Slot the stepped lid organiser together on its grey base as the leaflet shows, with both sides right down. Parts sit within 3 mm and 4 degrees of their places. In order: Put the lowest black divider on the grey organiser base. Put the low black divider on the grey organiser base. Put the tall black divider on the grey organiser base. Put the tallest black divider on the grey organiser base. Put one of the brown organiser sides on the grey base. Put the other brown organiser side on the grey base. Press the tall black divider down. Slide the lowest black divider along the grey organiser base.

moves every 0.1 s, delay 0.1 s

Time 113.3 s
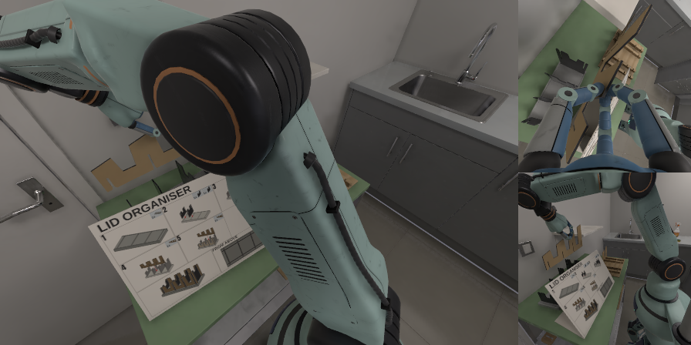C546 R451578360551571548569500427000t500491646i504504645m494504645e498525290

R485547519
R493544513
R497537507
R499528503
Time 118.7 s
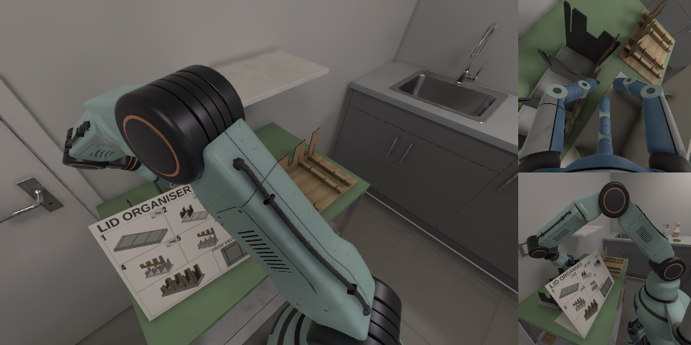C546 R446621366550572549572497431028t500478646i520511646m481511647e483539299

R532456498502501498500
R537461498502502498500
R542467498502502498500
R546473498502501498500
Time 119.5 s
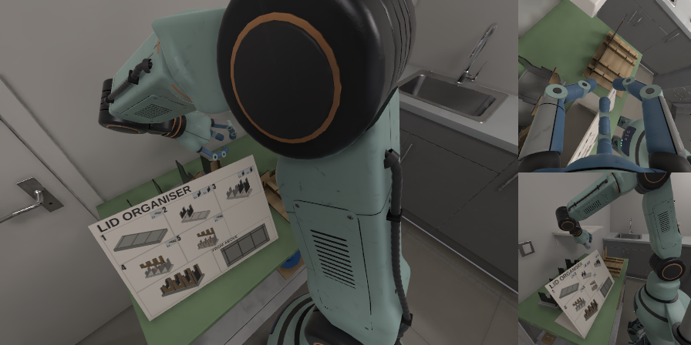C546 R483595365554566552570498429028t500478646i519511646m481511647e512519287

R553508506501502499500
R551513509501502499500
R549518513500502500500
R546522517500502501500
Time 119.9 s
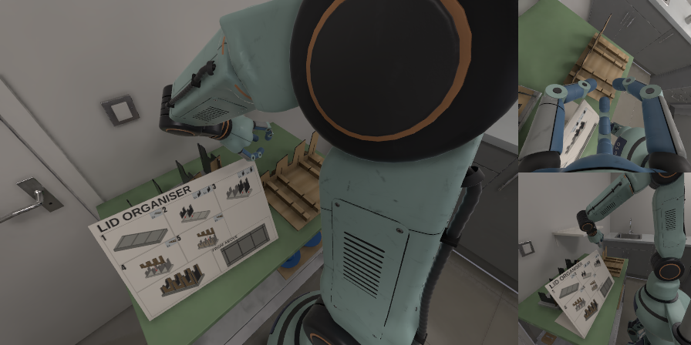C546 R506599368556565551569498427028t500478646i519511646m481511647e523515282

R542526521500502501500
R537527525499501501500
R533528530499501502500
R531529535499501502500
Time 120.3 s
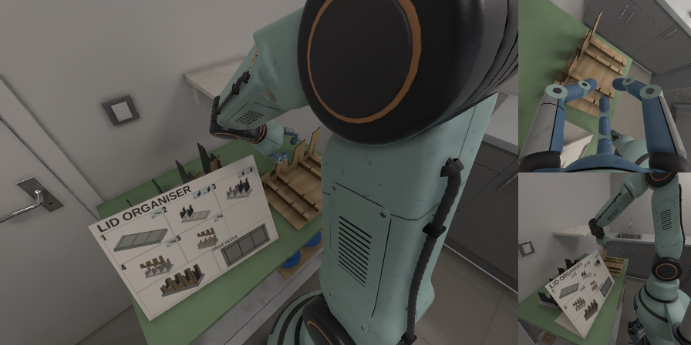C546 R524610378556567549567498426028t500478646i519511646m481511647e525515286

R527528540500501502500
R523527543500501502500
R517524545500501502500
R515522549500501501500
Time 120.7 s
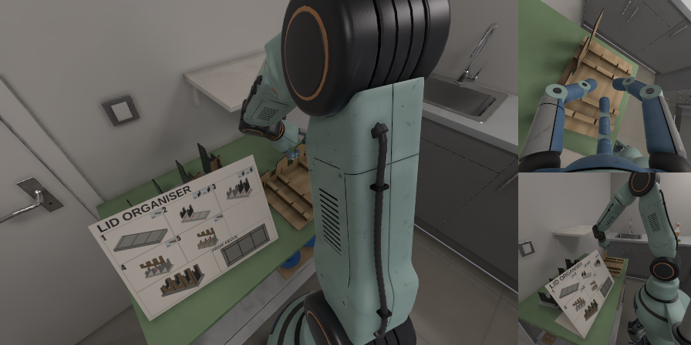C546 R536622394555570546565499424028t500478646i519511646m481511647e523521301

R511518548500500501500
R508514543
R504511533
R501509523501500500500
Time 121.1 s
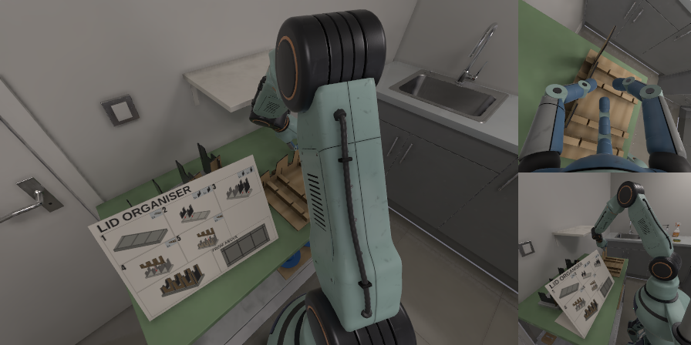C546 R540629413554571545564499423028t500478646i519511646m481511647e522530318

R500505512
R500502504
hold
hold
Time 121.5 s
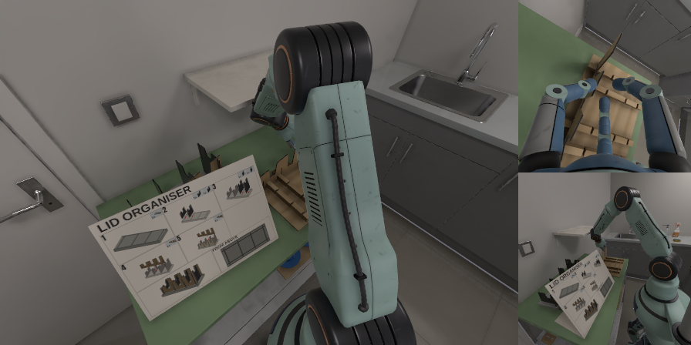C546 R541631418554571545564500423028t500478646i519511646m481511647e522534323

hold
R500509501
R501520501500500501500
R501528501
R500528501
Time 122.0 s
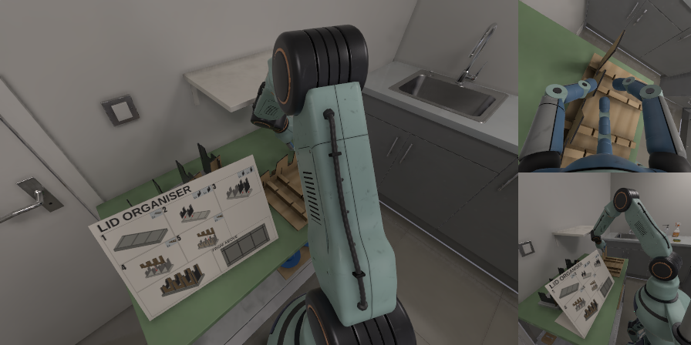C546 R541635418554571545564500423028t500478646i519511646m481511647e522535325

R499524500
R498516500
R499508500
hold
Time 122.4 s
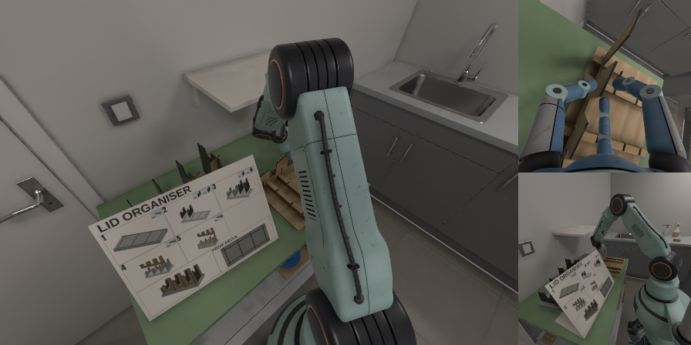C546 R540645419554571545564501423028t500478646i519511646m481511647e520540329

hold
hold
R500502500t500504500i496498500m505497500
R500503500
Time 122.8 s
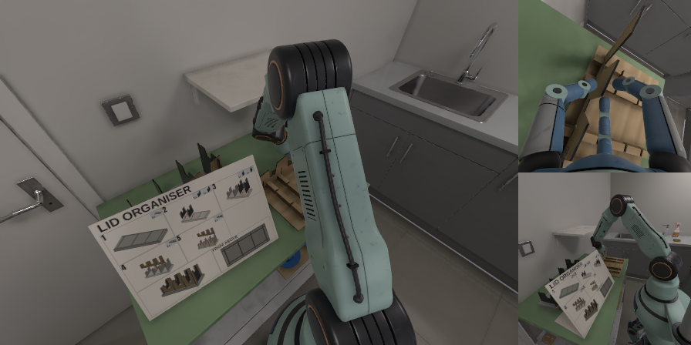C546 R540646419554571546564501423028t500478646i519511646m481511647e520540330

Rt500504500i496498500m505497500
Rt500504500i496498500m505497500
R500500500t500504500i496498500m505497500
Rt500504500i496497500m505497500
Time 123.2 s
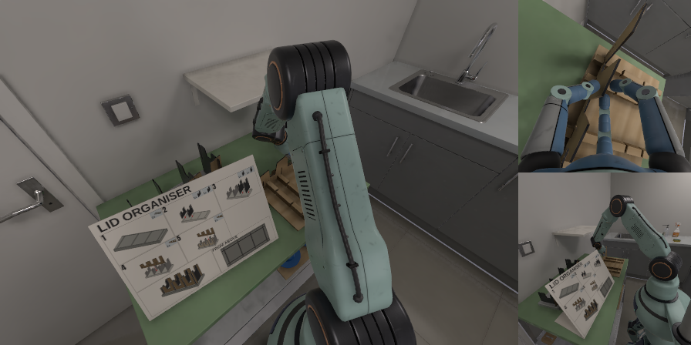C546 R540647419554571546564501423016t500484646i514508647m487507647e520541330

Rt500504500i496497500m506497499
Rt500504500i496497500m506497499
Rt500499500i495498500m505497499
Rt500499500i495497500m504497500
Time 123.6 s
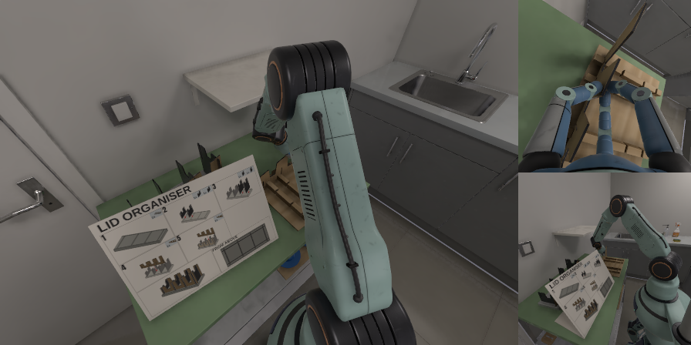C546 R540647419554571546564501423006t500488647i510505647m493505647e520541330

Ri495497500
Rt500507497i492496495m508495495
Rt500520489i477487482m523486481
R500499500t500530480i466481466m534480465
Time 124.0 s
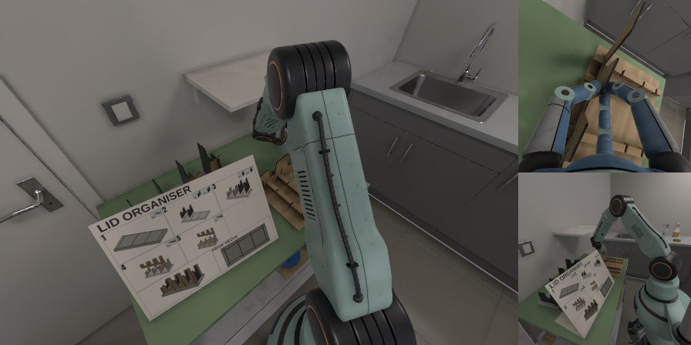C546 R540647419554571546564501423002t500487647i507503647m495503647e520541330

R500491500t500532477i464480461m537479459
R500483500
R501478499i465480462m536479460
R503475497
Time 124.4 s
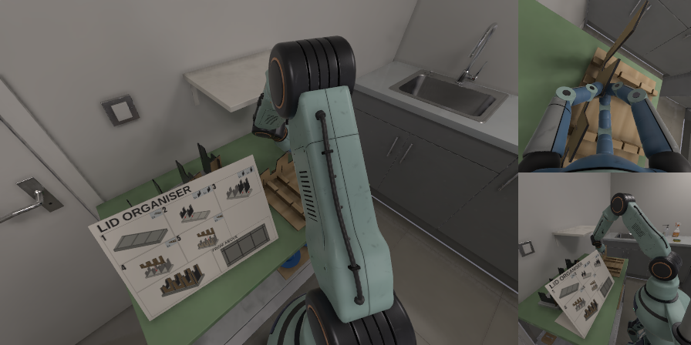C546 R540642419554571546564501423000t500489645i505503645m496503646e520539328

R511471488
R518469478
R522470468499500499500
R522471462499501499500
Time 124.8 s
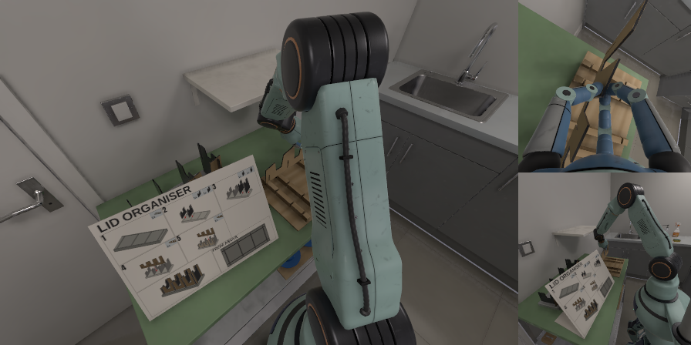C546 R546629412554571546564501424000t500489645i505503645m496503646e524531319

R517471459499502499500
R513471456498502499500
R507472455498502499500
R501471454498503498500
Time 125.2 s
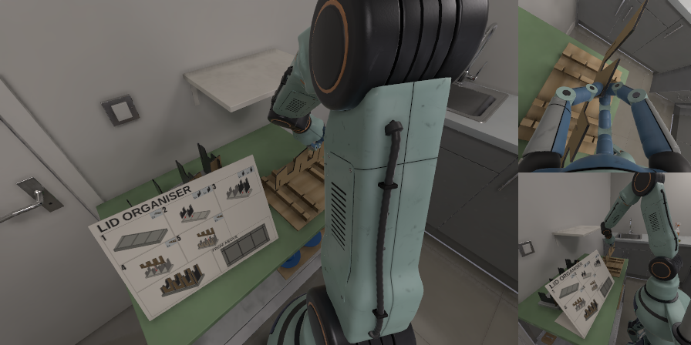C546 R553617393555571544563499423000t500489645i505503645m496503646e529520301

R494472456498503498500
R487471457497502499500
R480471458497502499500
R474471460498503499500
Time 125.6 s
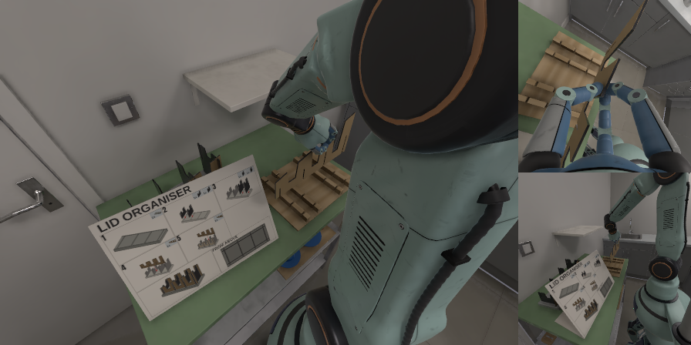C546 R550604374558571541561496421000t500490645i505503645m496503646e532514280

R469473465498502499500
R465474469497502499500
R462476472497502499500
R458477474498501499500
